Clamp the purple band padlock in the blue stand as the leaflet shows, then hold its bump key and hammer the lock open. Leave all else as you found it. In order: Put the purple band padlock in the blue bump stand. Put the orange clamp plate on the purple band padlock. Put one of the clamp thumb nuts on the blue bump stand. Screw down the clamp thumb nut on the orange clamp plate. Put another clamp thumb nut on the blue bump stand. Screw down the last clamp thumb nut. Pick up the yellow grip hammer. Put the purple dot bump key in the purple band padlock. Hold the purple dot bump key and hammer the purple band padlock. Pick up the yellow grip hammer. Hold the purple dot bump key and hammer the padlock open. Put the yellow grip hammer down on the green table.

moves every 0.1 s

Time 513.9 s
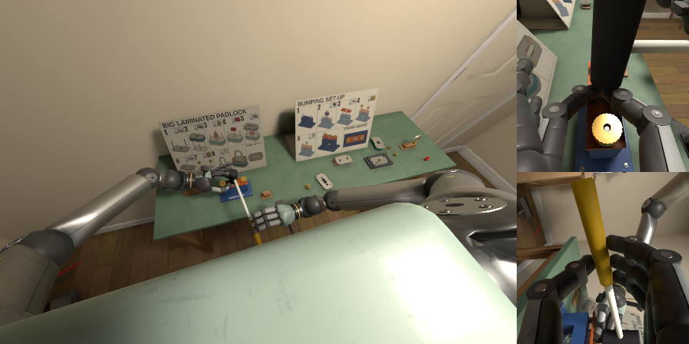C558 R499650290406501467501400496012t500484645i523514645m500514646r477514646e621590296 L473661338593534512511504401000t500507644i523421645m500494646r477422645e386599263 E484558

R507438495520500506500i500490496r500487494 L499501502500514501500
R490504494498500500500i500487495r500490496 L499500501
R484532495489500497500 L499499500
R489519497493500498500 L499499500500501500500
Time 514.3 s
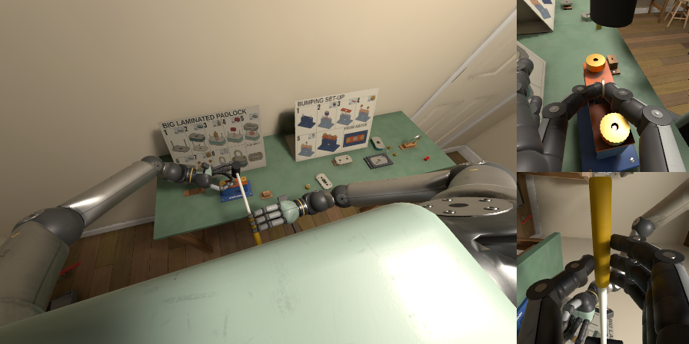C558 R497642289406501467503401488012t500484645i523515646m500514646r477512646e623586296 L472661338594534501499504400000t500508644i523421645m500494646r477422645e389595272 E484558

R497504498
hold
hold
hold
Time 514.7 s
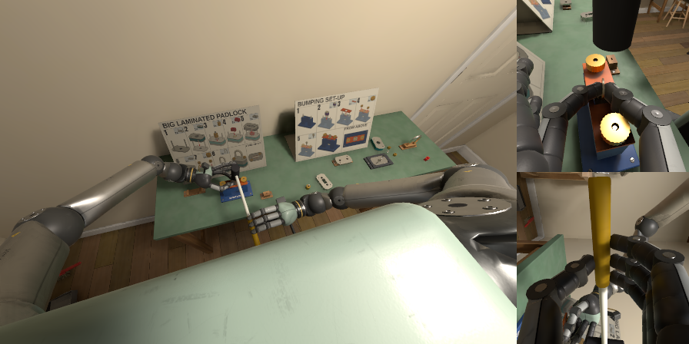C558 R497643288406501467502401489012t500484645i523515646m500514646r477512646e622587296 L473661338594534500499504400000t500508644i523421645m500494646r477422645e389595272 E484558

R494475498511500498500
R489447497522499497500
R490422501529500501500
R494422504527500506500
